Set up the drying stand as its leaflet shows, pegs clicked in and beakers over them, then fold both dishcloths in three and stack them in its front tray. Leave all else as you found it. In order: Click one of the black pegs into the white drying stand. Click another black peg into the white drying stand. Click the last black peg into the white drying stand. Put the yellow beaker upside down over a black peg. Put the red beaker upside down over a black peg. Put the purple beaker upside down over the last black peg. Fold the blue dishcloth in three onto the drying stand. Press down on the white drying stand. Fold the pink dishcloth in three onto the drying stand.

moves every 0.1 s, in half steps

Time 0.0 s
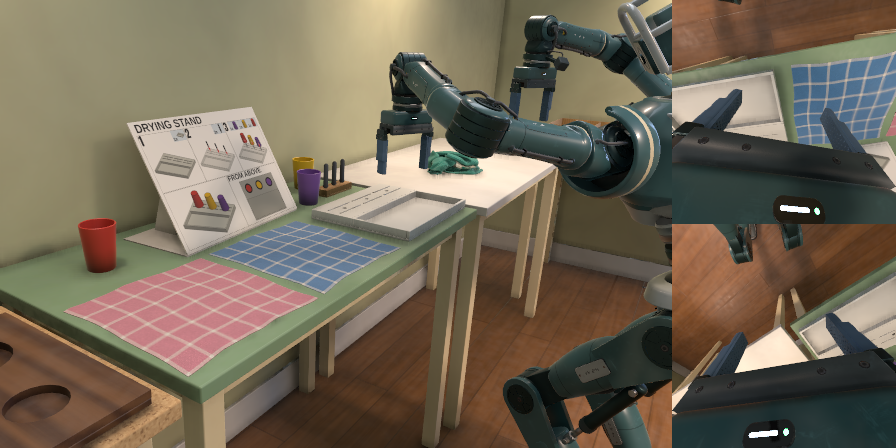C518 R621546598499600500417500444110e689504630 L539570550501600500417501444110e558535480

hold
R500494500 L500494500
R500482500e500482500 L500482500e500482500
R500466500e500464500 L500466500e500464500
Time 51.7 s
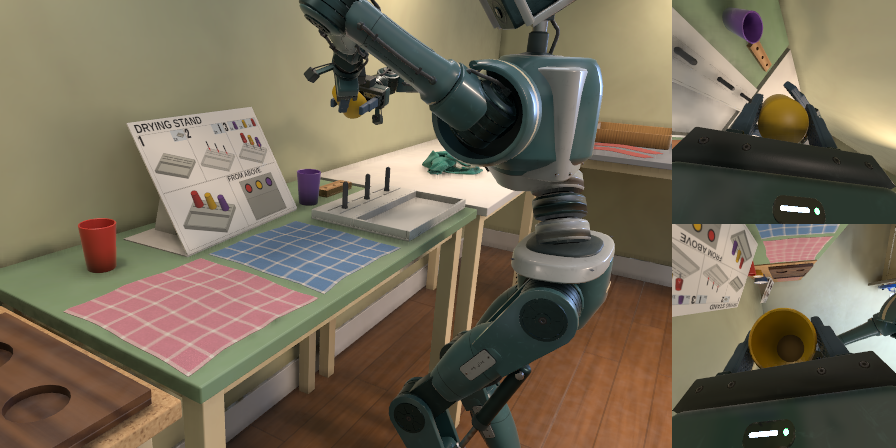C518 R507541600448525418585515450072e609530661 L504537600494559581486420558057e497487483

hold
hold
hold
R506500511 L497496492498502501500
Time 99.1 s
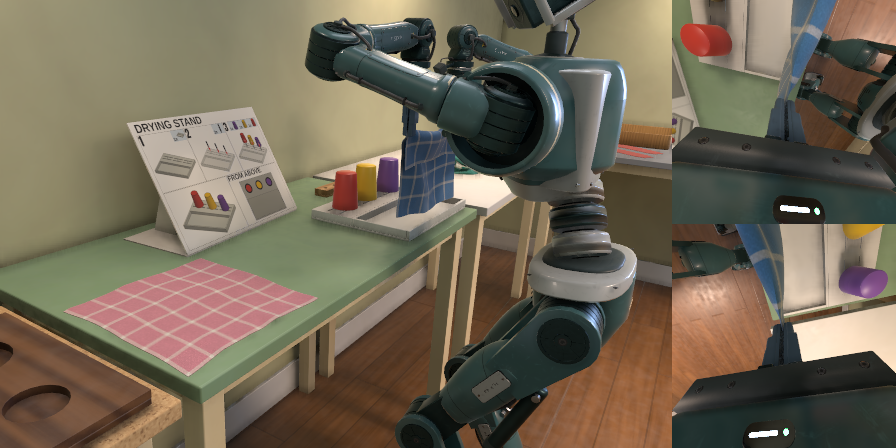C518 R579552618499600499417500555003e647521640 L543552563500600500584500445002e497507504

R518500519501498497500 L518500519
hold
R500500500 L500500500
hold
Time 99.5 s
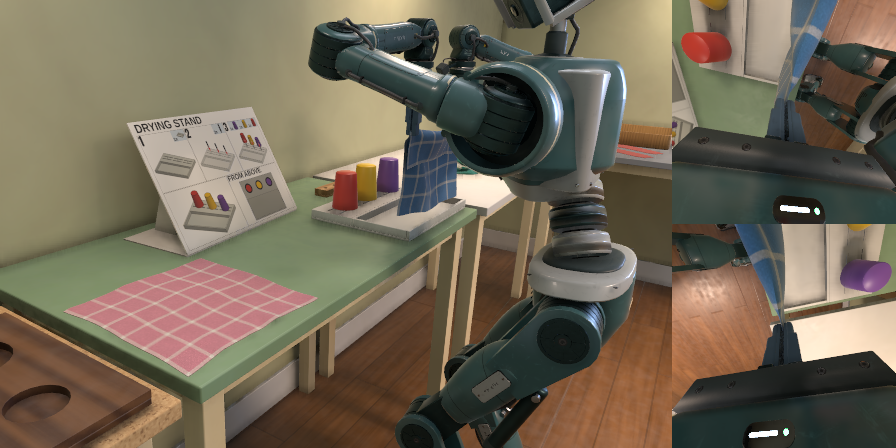C518 R581552621500600500416500554003e650522640 L545552565500600501584500445002e499507506

hold
hold
hold
hold
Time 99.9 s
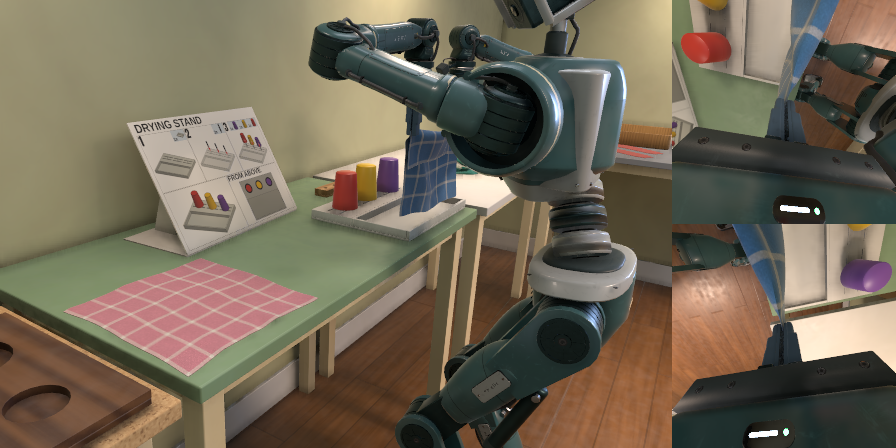C518 R581552621501600500416500554003e650521640 L545552565500600500584500445002e499507506

hold
hold
hold
hold
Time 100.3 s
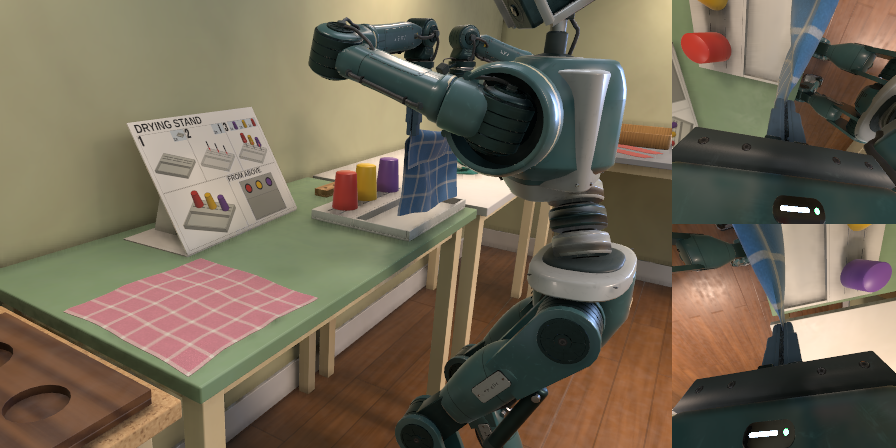C518 R581552621500600500416500554003e650521640 L545552565500600500584500445002e499507506

hold
hold
hold
hold
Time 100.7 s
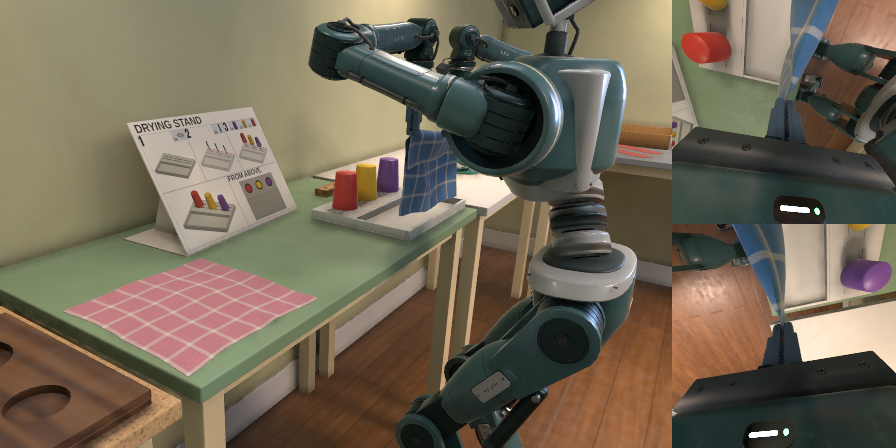C518 R581552621500600500416500554003e650521640 L545552565500600500584500445002e499507506

hold
hold
R504524501 L503526501
R505550502 L505550502
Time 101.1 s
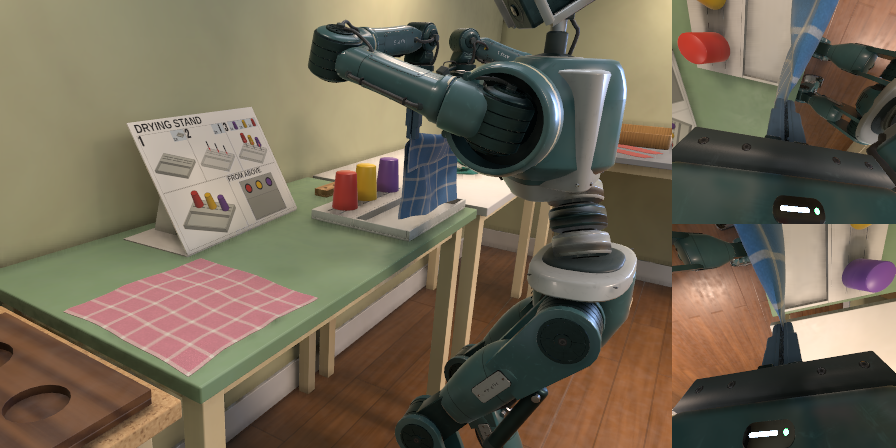C518 R581554621501600500416500554003e651522640 L545554565500600500584500445002e499508507

R495564510 L497564510
R483566519 L481566518
R465558527 L463558528
R450546533e468498511 L450548533
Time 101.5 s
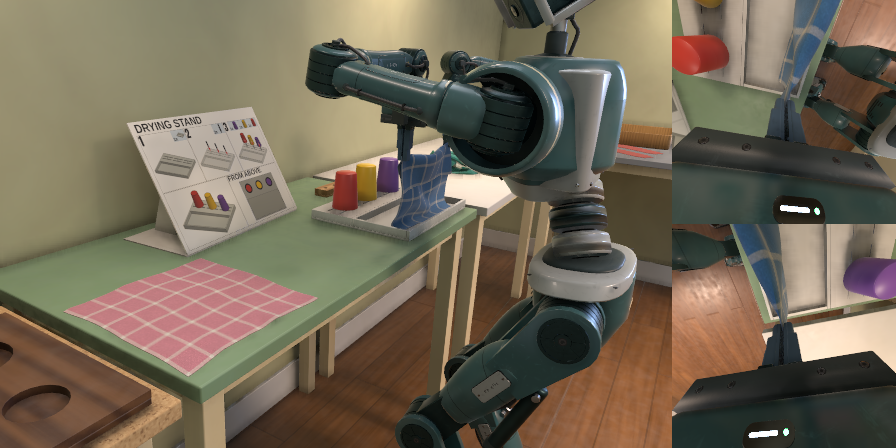C518 R578568625501600500416501554003e650525640 L542568569500600500584500445002e497515508

R444542535e455492512 L444542535
R445540537e457498511 L443542535
R445542537 L443542537
R445542537 L445542537
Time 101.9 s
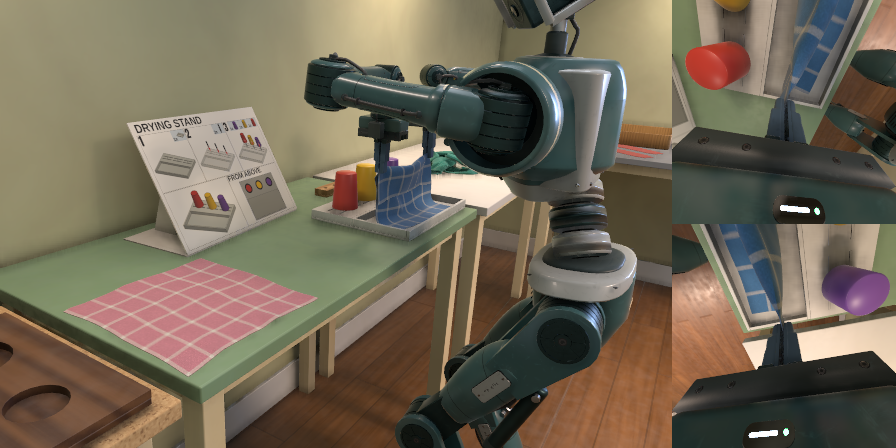C518 R564578633501600500416501554003e640525642 L528578578501600500584499445002e497521509

R444542535 L446542534501500502500
R453542529501500504500 L454544527
R491542505504500505500 L491542505502498506500
R533542480505500507500 L533542480505500507500
